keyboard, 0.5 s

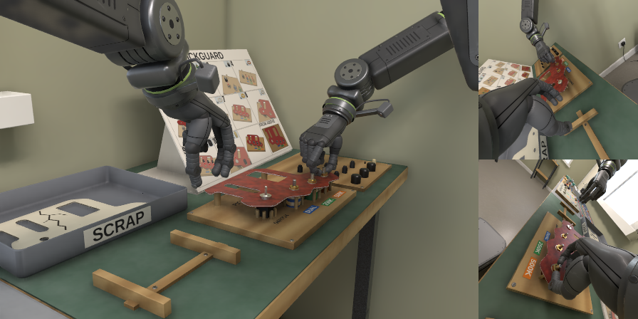R 158 244 776, -5 100 -4, -73 -6 -68, 5, tips 14 26 90, 15 53 90, 5 36 58, -8 34 52, -18 33 47. L -38 165 532, 0 100 0, -52 0 -85, 40, tips 13 -13 104, 20 -66 105, 6 -65 105, -8 -34 56, -18 -33 50. Base. Camera 273, 0 26 96, 100 -1 0

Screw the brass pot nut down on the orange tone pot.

R> f1 s1 q39 x1 thumb 0 2 0 index -1 -1 1 middle 0 1 4 ring 0 0 3 little 0 0 3 L> a1 x1
